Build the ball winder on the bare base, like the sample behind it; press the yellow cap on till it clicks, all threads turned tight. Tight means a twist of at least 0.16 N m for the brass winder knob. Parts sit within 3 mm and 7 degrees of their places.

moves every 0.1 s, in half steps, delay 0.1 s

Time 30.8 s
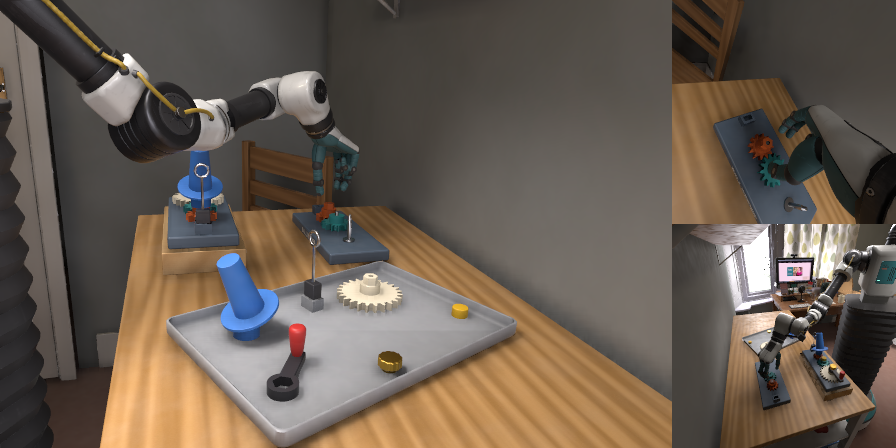C518 R501563515501600501566499575051t515514624i524579626m506579625r490541563l478539556e438526432

R519492399500548503500r500500502
R521498391501552501500r500500502l501500502
R522500390500552500500l500500502
R521500391500552500500r500499501
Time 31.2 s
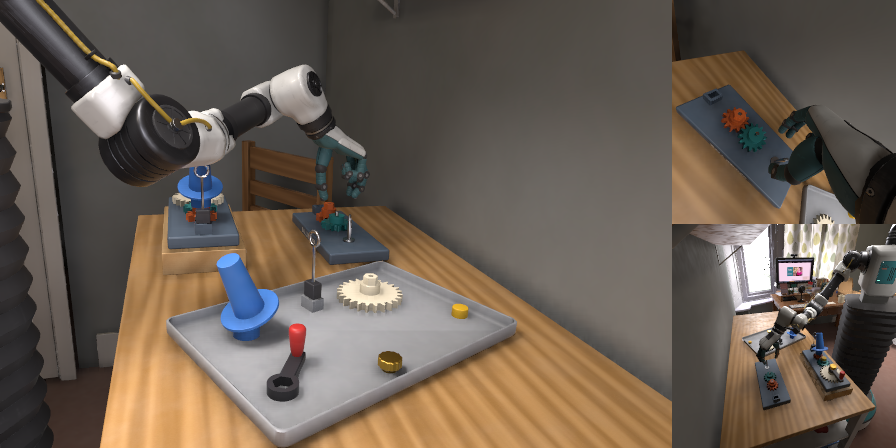C518 R505563494501600501588499548051t515514624i524579626m506579625r490541565l479539559e442528414

R519500393499552501500r500499501
R519500390499552501500
R521500391499552501500
R521502391499552501500
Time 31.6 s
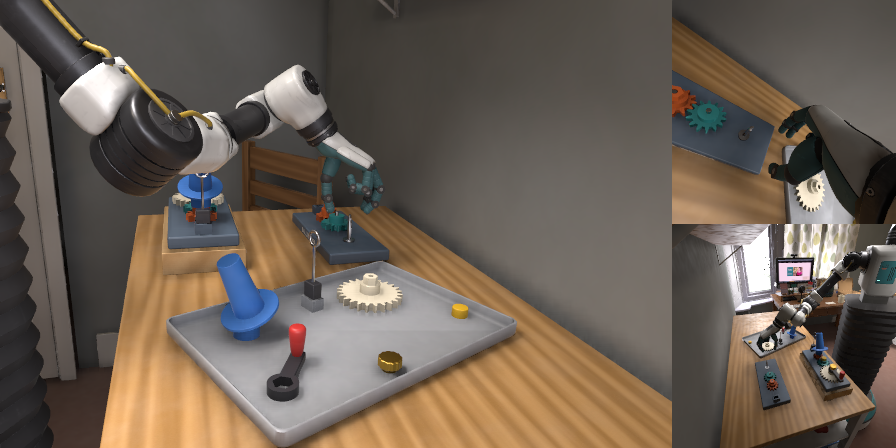C518 R510563473500600501599500514051t515514624i524579626m506579625r490540566l478539560e448524397

R521502394499552501500
R518500406500546500500
R516498417500540500500
R513504436500532500500
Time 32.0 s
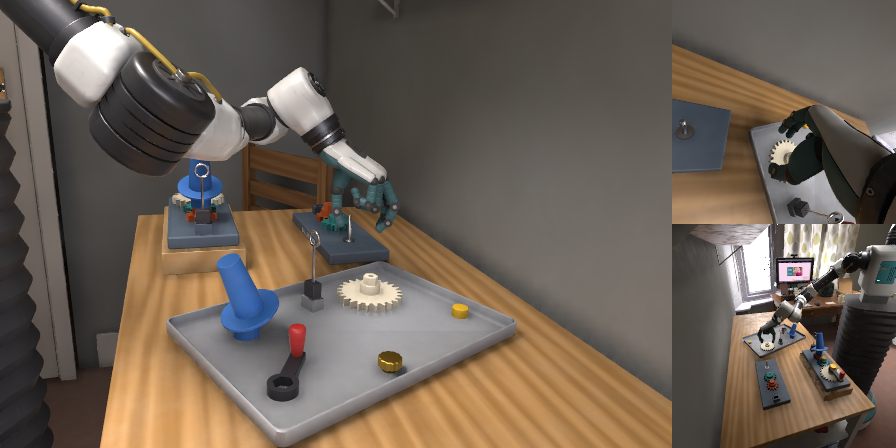C518 R514564453500600501598500482051t515514624i524579626m506579625r490540566l478539560e455513383

R509508454499524501500
R505514474499514501500
R499516489
hold
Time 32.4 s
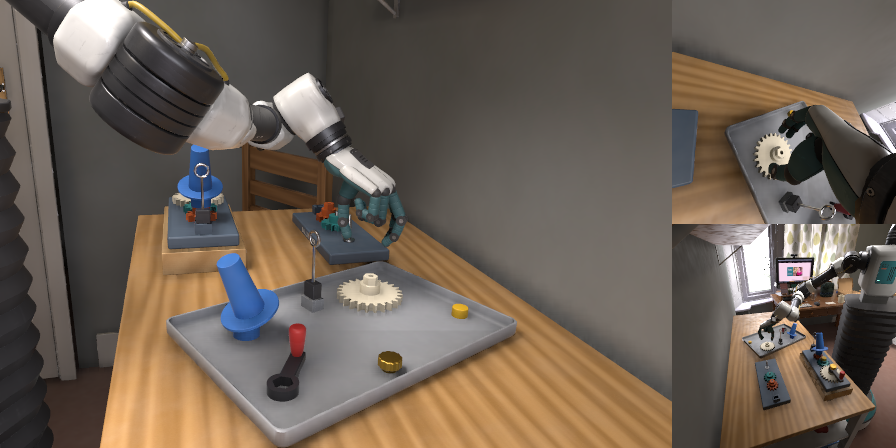C518 R515567446500600500596500470051t515514624i524579626m506579625r490540566l478539560e456510380

R497502500
hold
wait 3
R500498503
hold
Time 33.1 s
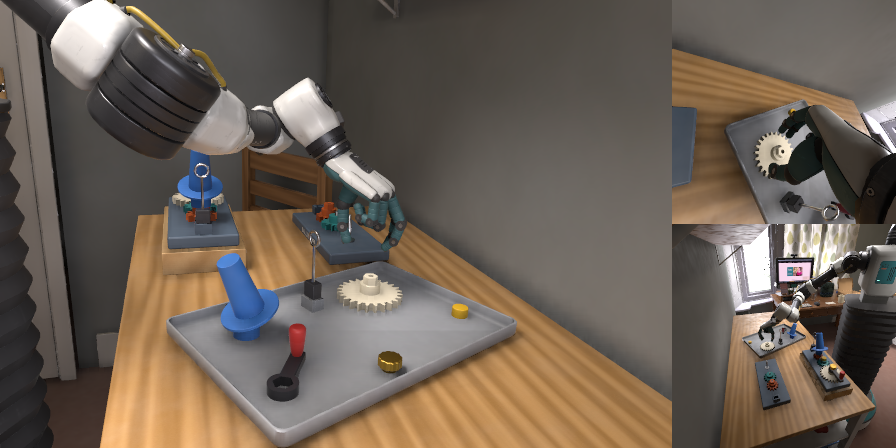C518 R515568447500600500596500471051t515514624i524579626m506579625r490540566l478539560e456511380

hold
hold
B502501495
B509505482
B517508467
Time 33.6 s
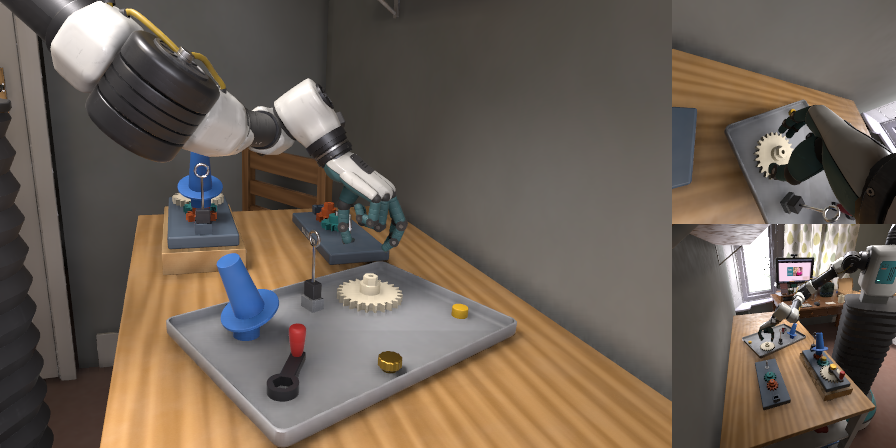C518 R516568445500600500595500470051t515514624i524579626m506579625r490540566l479539560e455511380

B520510462
B515508471
hold
hold
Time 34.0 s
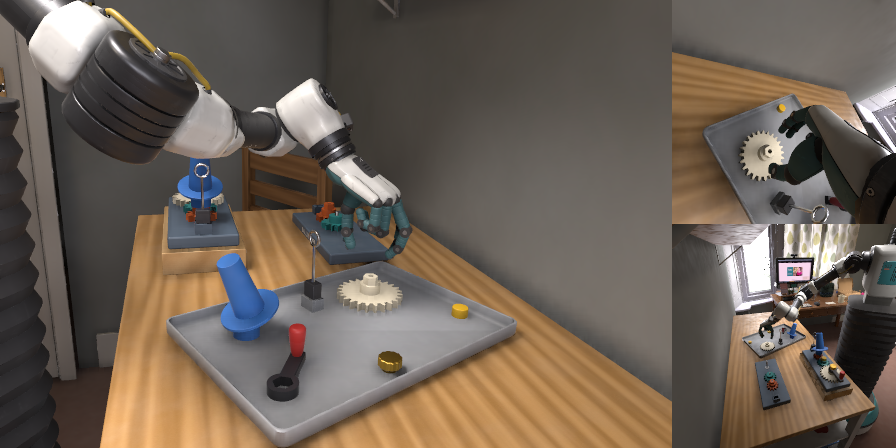C518 R516568439500600500592500461051t515514624i524579626m506579625r490540566l479539560e451511378

hold
hold
hold
hold
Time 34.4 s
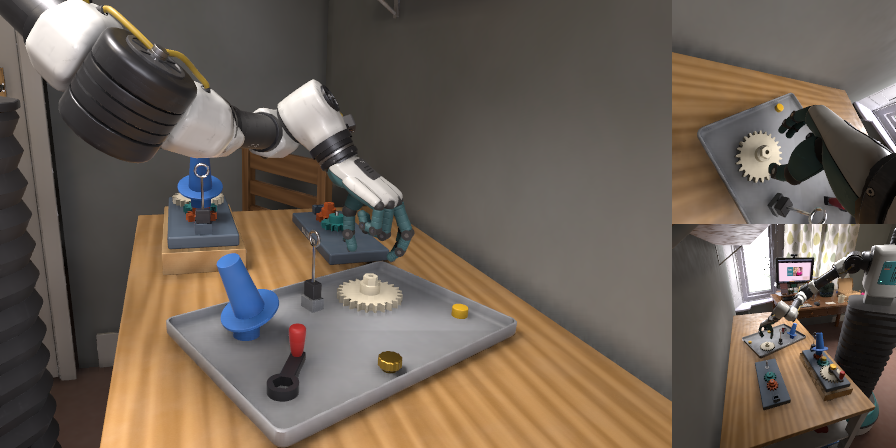C518 R517568437500600501592501461051t515514624i524579626m506579625r490540566l479539560e451511378

hold
hold
hold
R499506499
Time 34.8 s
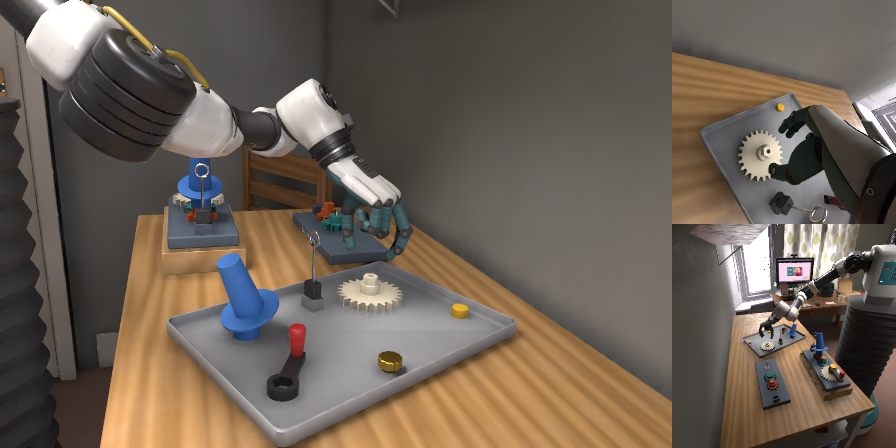C518 R517568438500600500592500461051t515514624i524579626m506579625r490540566l479539560e451511378

R497514500
R496526502
R497530503
R499528501
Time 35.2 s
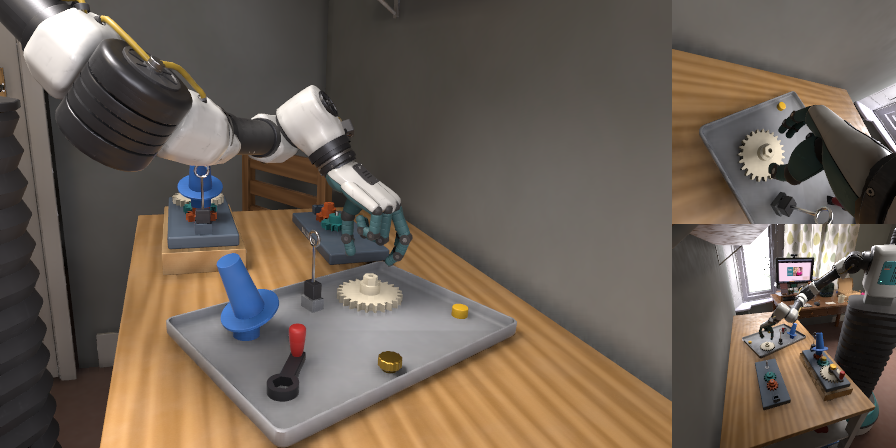C518 R517572438500600500592500461051t515514624i524579626m506579625r490540566l479539560e448516380

R500516500
R497506500
hold
hold
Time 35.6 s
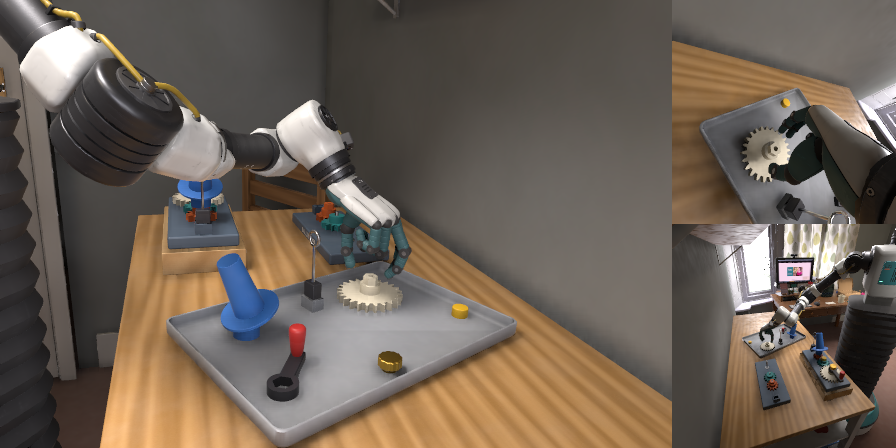C518 R517575438500600500592500461051t515514624i524579626m506579625r490540566l479539560e446518381

hold
R499512501t500504500i500498500m500498500
R500528500499502499500t501515498i499492499m500493499r500500498l500500498
R499534501t500506499i500496499m500497499r500500499l501500500
R499528501t500498500i500500499m500499500r500500501
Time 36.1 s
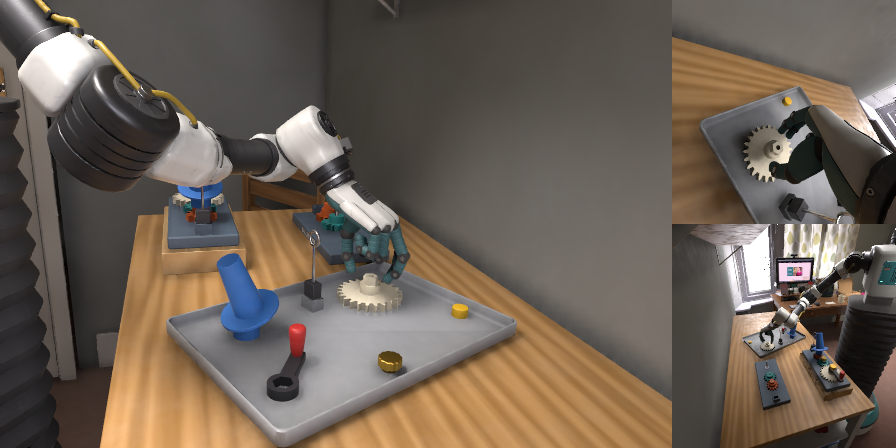C518 R517579438500600500592500461037t515522624i523574625m506575625r490540565l478539559e443522384

R499514501i500503500m500502501l500500501
Rt500496501r500500501
hold
hold
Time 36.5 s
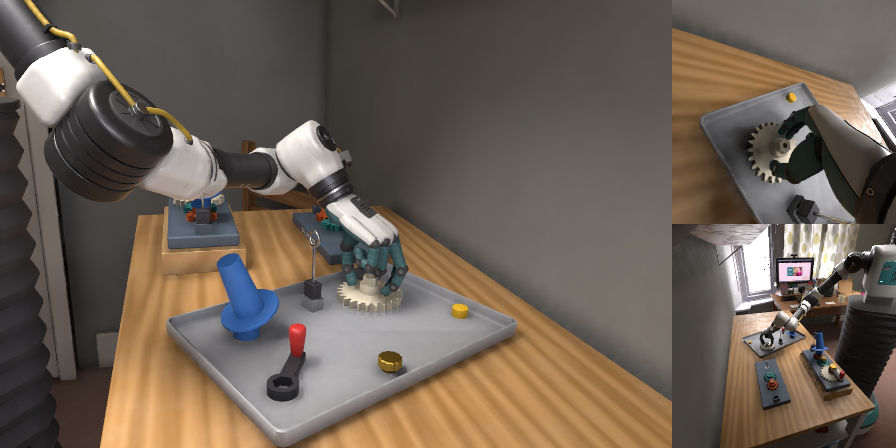C518 R517582438500600500592500461044t515517624i523576625m506576626r490540566l478539560e442524385

R499500501t500512500i500489500m500488500
Rt500513500
R499500501t500512500i500489500m500487499
Rt500505500m500499499
Rt501512496i499496499m500494497r500500498l501500499
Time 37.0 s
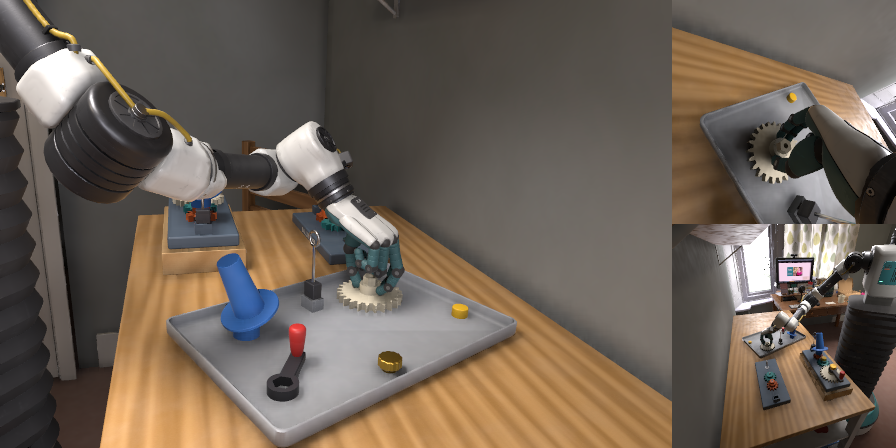C518 R517583438500600500592500461025t515526625i524566626m506566626r490540566l478539560e442524385

Rt503526490i499491496m499488494r500500497l501500497
Rt504534485i498485494m499483492r500500497
R497494500t503532487r500500497l501500497
R497482500t503532487i498483495m500481493r500500497
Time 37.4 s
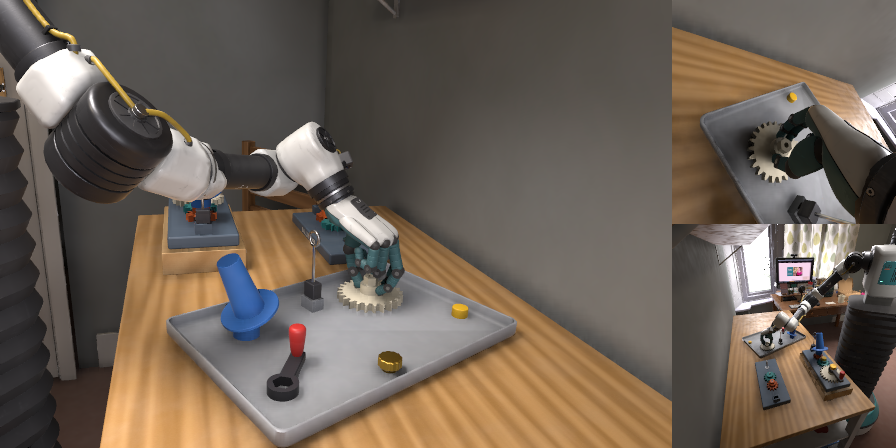C518 R517583438500600500592500461022t516529624i524566625m505566625r490540563l479539557e442524385

R499468501500498500500r500500497l501501498
R499444510500494500500r500500497l500500498
R497430521500486500500
R493432543500474500500t503533486i497485495m499482492r500501497l500500498
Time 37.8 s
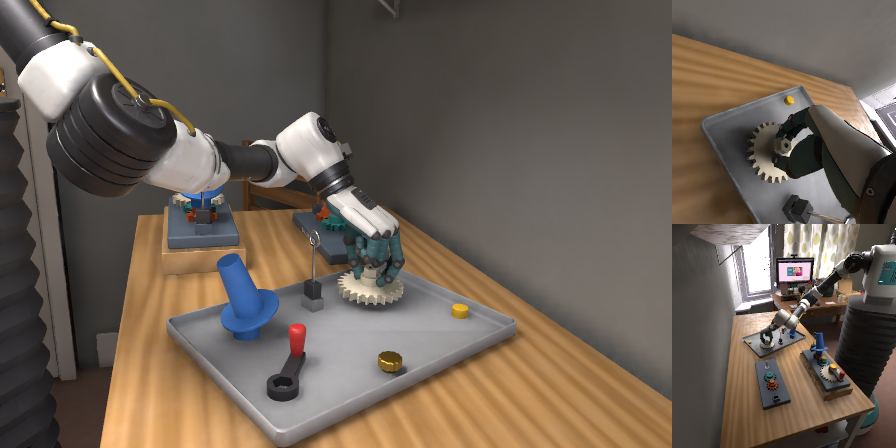C518 R517576439500600500593500463022t516529624i525565625m506566626r490540560l479539554e446519382

R489448563500460500500
R488462581500448500500
R487470591500442500500r499501499l500501499
R486474595500440500500
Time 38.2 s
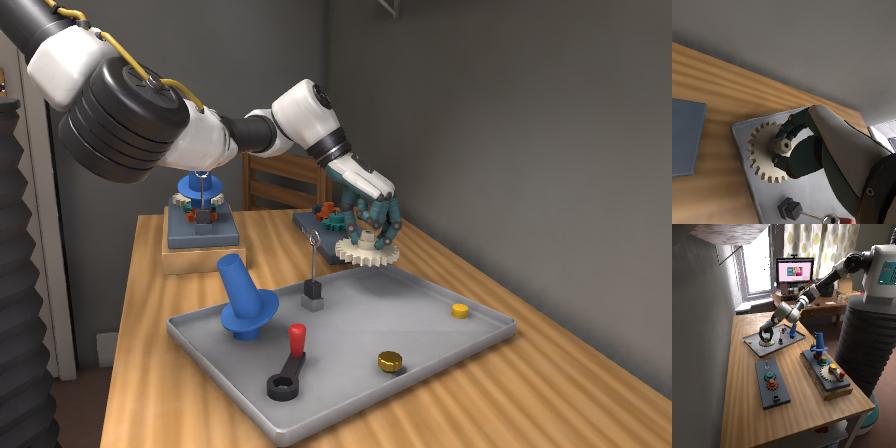C518 R515566452500600500600500492022t516529624i524565625m506566626r490541557l479539552e447519386

R486476595500438500500
R486474595500438500500t502533486r500501499l500501499
R486474593500438500500
R487476588501442499500
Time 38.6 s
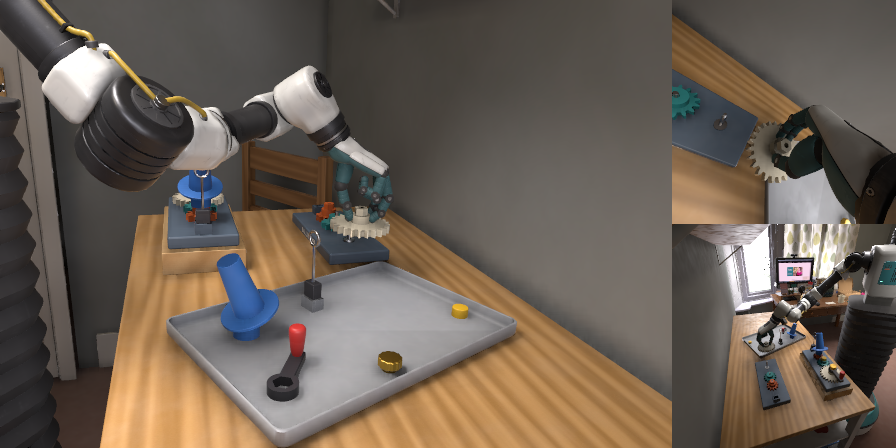C518 R513562471500600499594500534022t516529624i524565625m506566626r490542556l478541551e446523397

R487478583501446499500
R489480571500452500500
R490482558500460500500
R492496541500472500500
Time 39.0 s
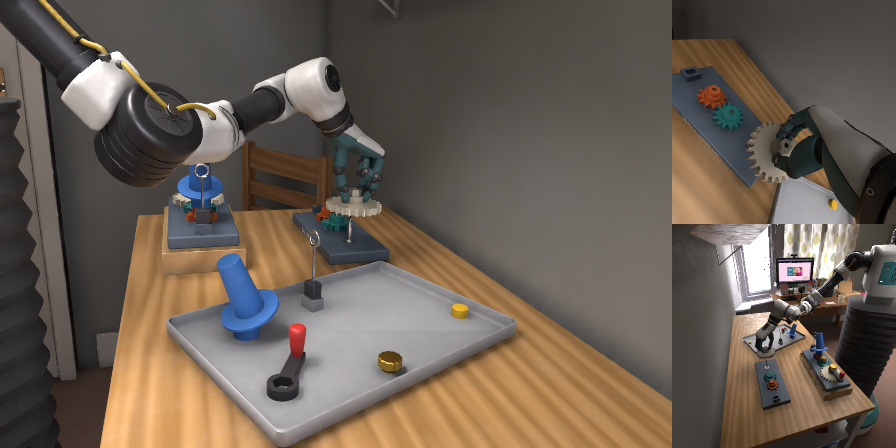C518 R511559487500600499576500565022t515529624i524565625m506566626r490542556l478541551e446524408

R493510529501482501500
R495518514501490501500
R497516503501496499500
R497508497
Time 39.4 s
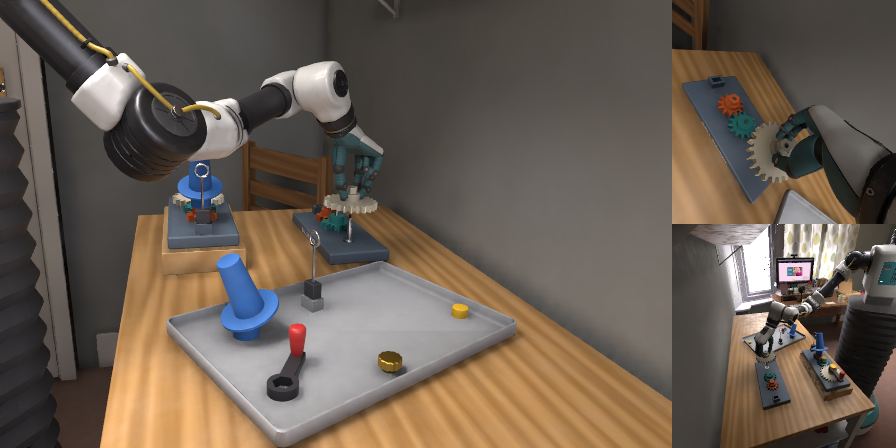C518 R510561493499600500568501574022t515529624i524565625m506566626r490542556l478541551e444525412

R497502497
hold
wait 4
R496494499
hold
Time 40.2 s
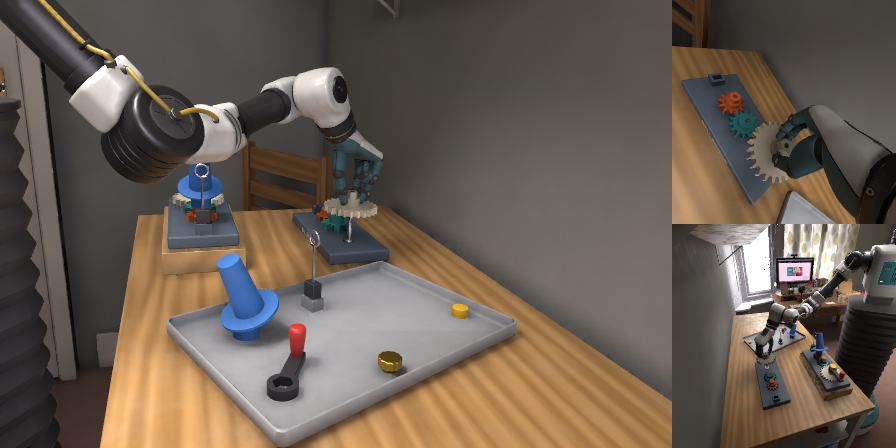C518 R510562493500600500568500574022t515529624i524565625m506566626r490542556l478541551e444525412

hold
hold
R497502497500498497500
R494510497500494494500
R494518497
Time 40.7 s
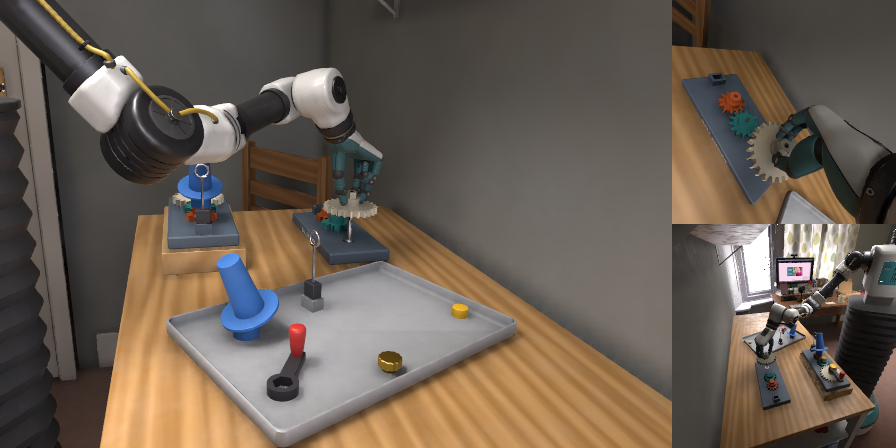C518 R510564492502600500566499575022t515529624i524565625m506566626r490542556l478541551e444526411

R496520499
R499518499
R499512499
hold
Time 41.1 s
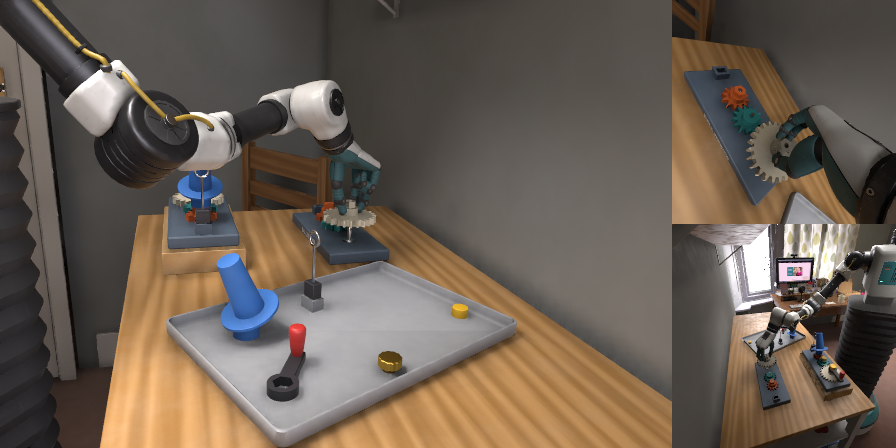C518 R510567492503600500566498575022t515529624i524565625m506566626r490542556l478541551e442527411

hold
R496498499
hold
hold
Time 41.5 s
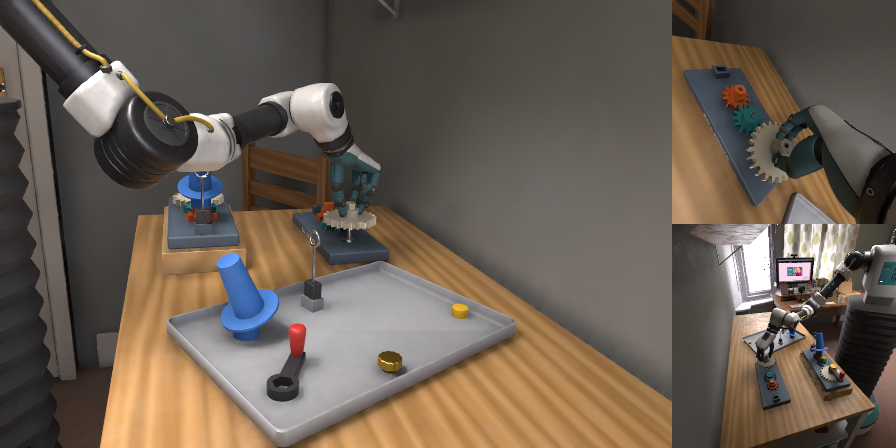C518 R510568492503600500566498575022t515529624i524565625m506566626r490542556l478541551e442527412

R499508499
R497520500
R497530500
R497534500499500499500
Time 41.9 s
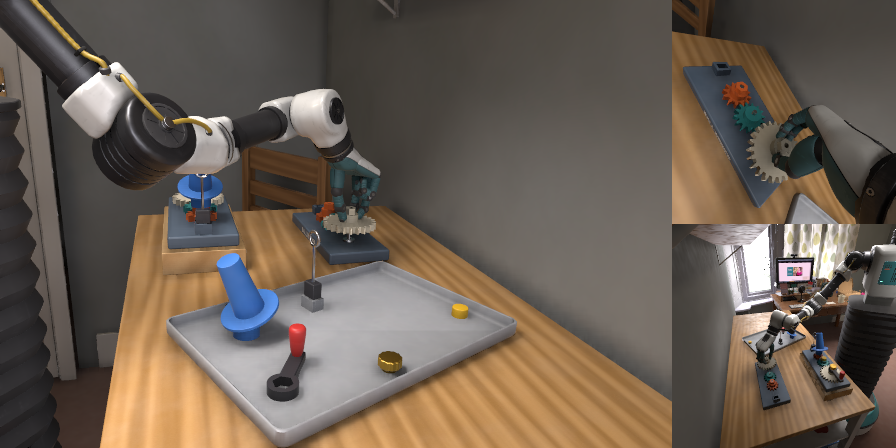C518 R510572492502600500566499575022t515529624i524565625m506566626r490542556l478541551e441528413

R497526500
R496516499
R497504497500500500500
hold
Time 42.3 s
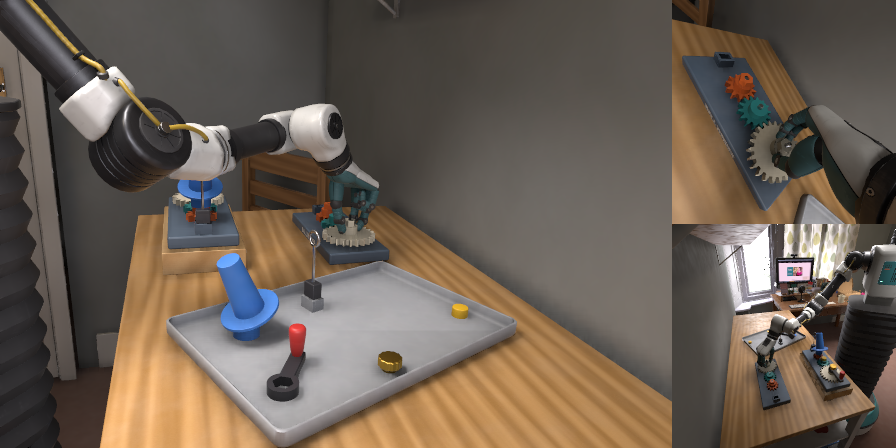C518 R510577492503600499566499575022t515529624i524565625m506566626r490542556l478541551e439529414

hold
Rt501525491i498488496m500485494
R497494500t500509498i499496499m500495498
R497492500t500499500i500501500m500501500
R496490499t500497500i500503500m499503500
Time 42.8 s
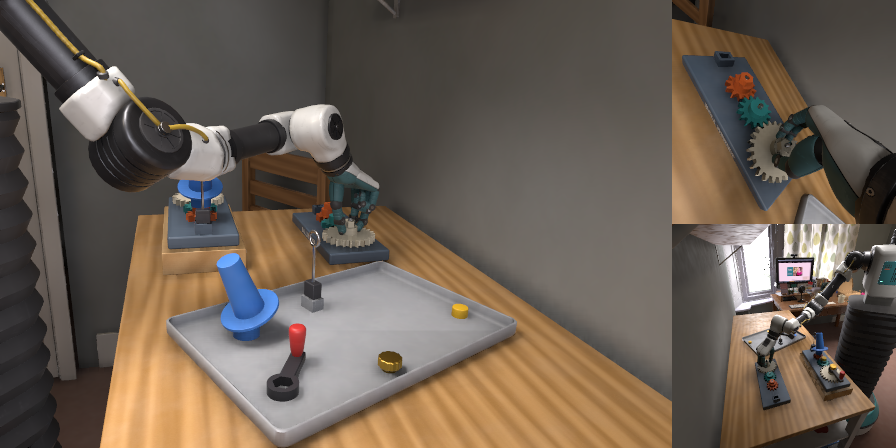C518 R510577492503600499566499575024t515528624i524566625m506567626r490542556l478541551e439529414

R496480499t500496500i500505500m500504500
R497464497t500489500i500511500m500509499r500500503l500500503
R497444492499494501500t500491500i500507500m500507499r500499504l500499503
R495432482500488503500t500495500m500504500r500500505l501498506
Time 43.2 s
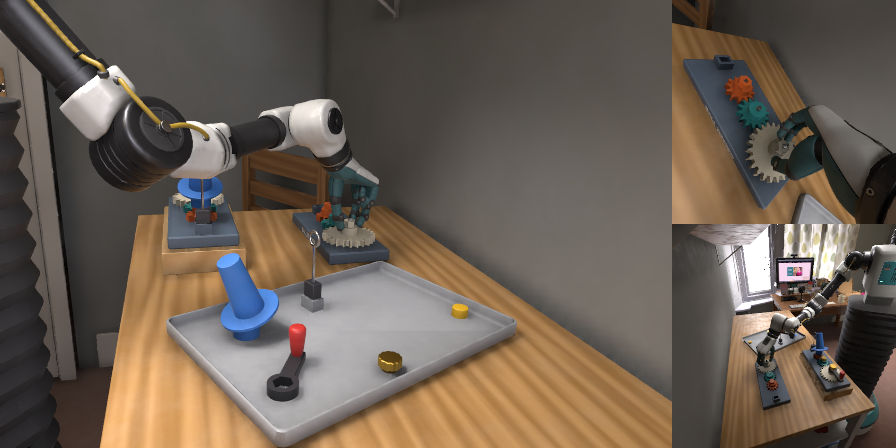C518 R509572492503600499566499575040t515520624i524575625m506575626r490542558l478541553e441528412

R494438465500476506500r500499504l500499503
R492460444499464510500m500499500r500500503l500500503
R490482425501452514500r500500502l500500502
R488494416501444517500r500500502
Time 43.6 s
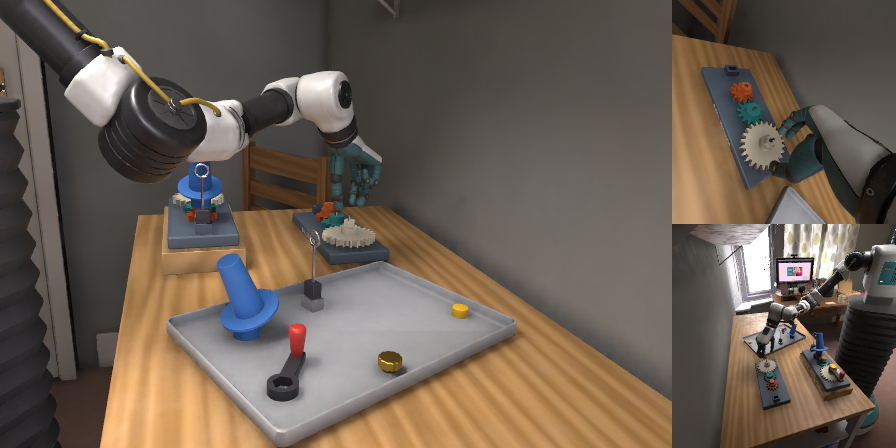C518 R508563484498600498550502586044t515517624i524576625m506576626r490541563l478540557e451517396

R487500410499440518500r500500502l501500501
R489500408499440518500l501500501
R490500407501440517500r500499501
R490498407501438517500r500499501
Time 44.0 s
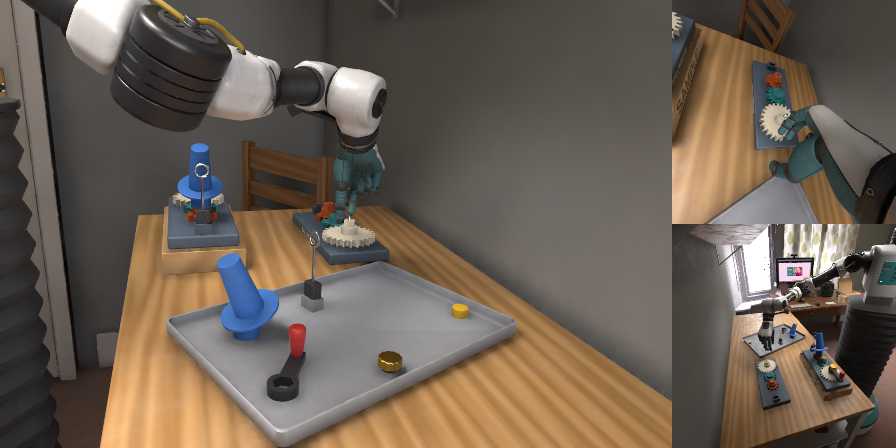C518 R506564466488599495511507599044t515517624i524576625m506576625r490541565l479539559e461498383

R487498407501436517500l500500501
R487498407501436520500
R488500413502442518500
R485502421501446517500
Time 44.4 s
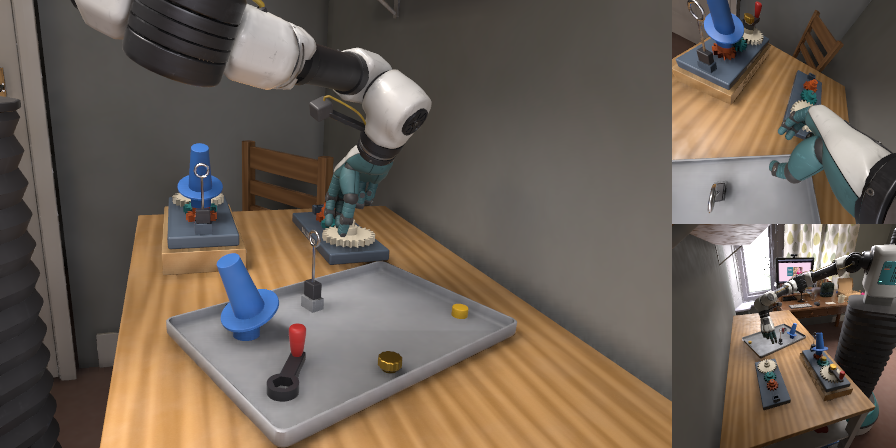C518 R504564448480597488468505595044t515517624i524576625m506576625r490540566l479539560e463495385

R487500434499456513500
R489500450499464510500
R493498464499476507500
R492498476499484504500
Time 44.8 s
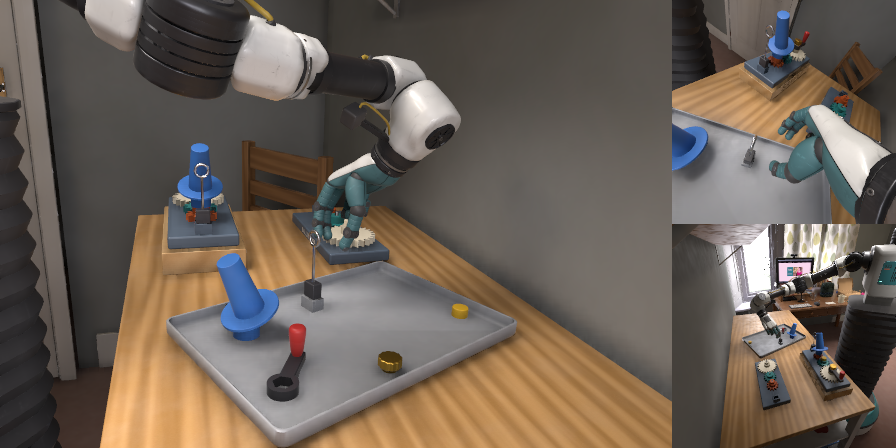C518 R502564435476596483442501582044t515517624i524576625m506576625r490540566l479539560e463498389

R494498486499492501500
R494498495499496501500
hold
hold
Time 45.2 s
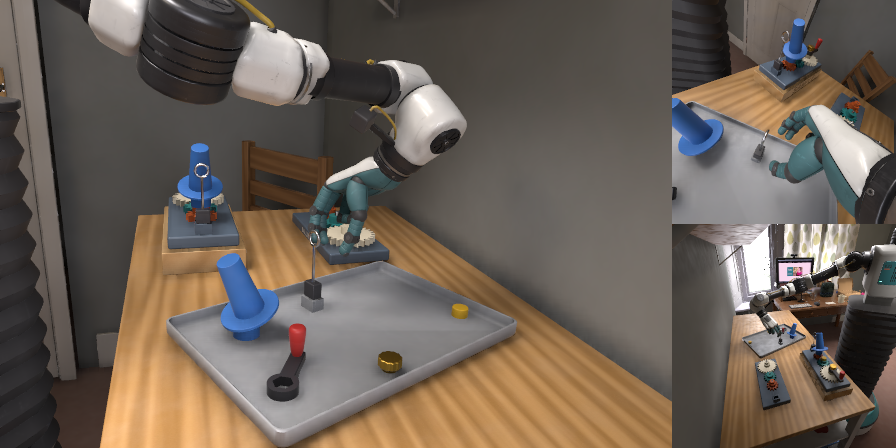C518 R502565433476595481438500578044t515517624i524576625m506576625r490540566l479539560e463499390

R497496500
hold
hold
R493506496t500504500i500497500m500496500
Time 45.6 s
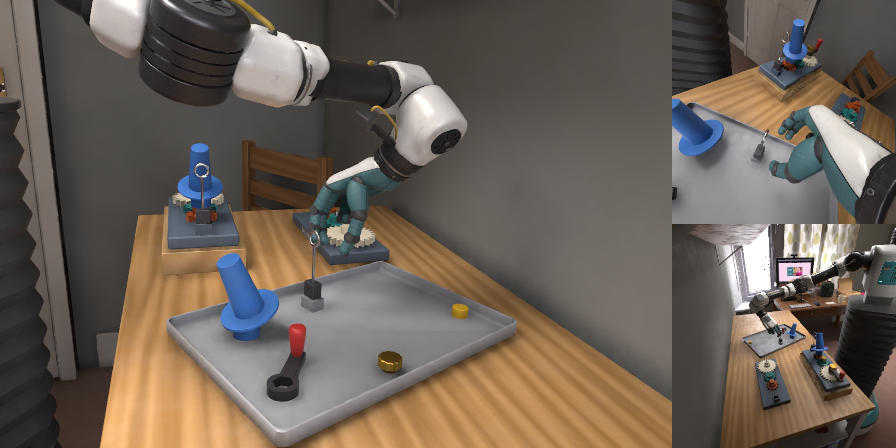C518 R502565433475595481438500578044t515517624i524576625m506576625r490540566l479539560e463499391

R487518494t500505500i499498500m500498500
R480538487t501516497i499492499m500493498r500500498l500500498
R474550481501498499500t500506499i500497500m500497499r500499500l500500499
R474554481t501514497i500492499m500492498r500500498l500500498
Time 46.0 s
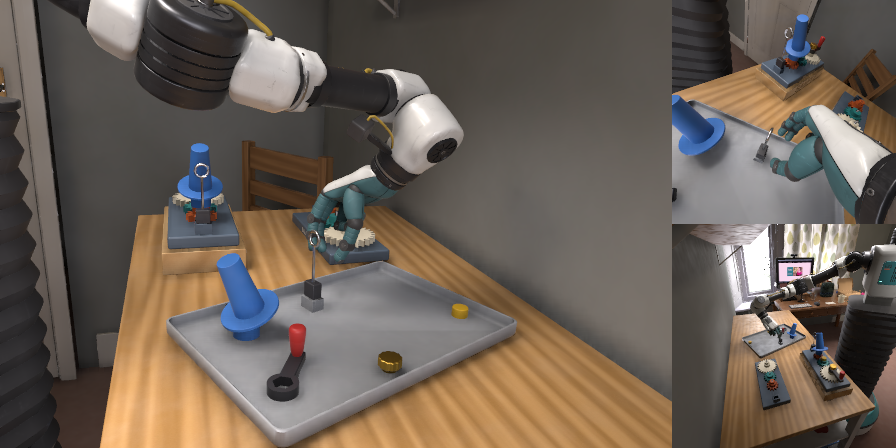C518 R499570431475595481438500578028t515528623i523571625m506570624r490540565l478539559e461501389

R477544484t499493501i500502500m500502501r500500501l500500501
R483532489499498499500
R487518494t499490502i500504501
hold
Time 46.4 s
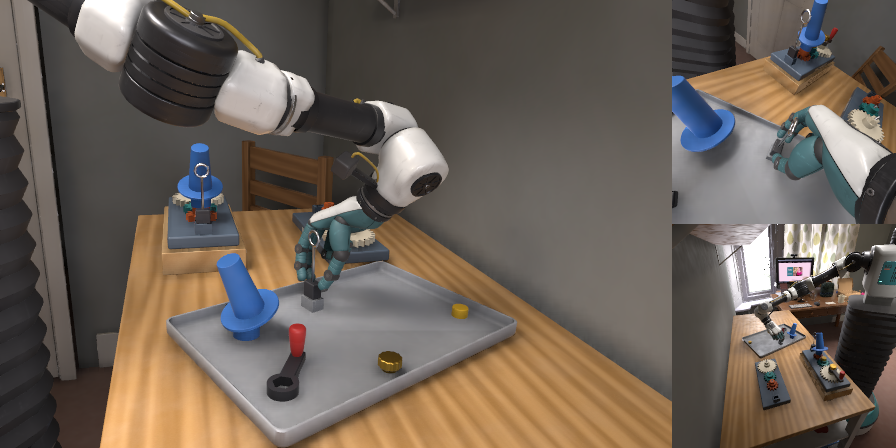C518 R496579428477595480437500577032t515524624i523571625m506571625r490540566l478539559e459505388

R496500499
R497496500
hold
hold
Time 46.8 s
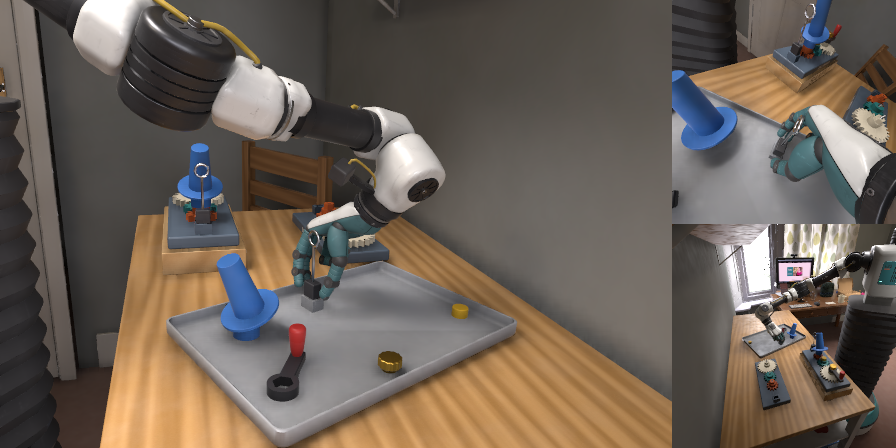C518 R496580428477595480437500577035t514522625i523572626m506572625r490540566l478539559e459505388

R497498500t501513500i500488500m500489500
hold
R496498502t500511500m500489500
R497496500500500500500t500504498i500498498m500500498
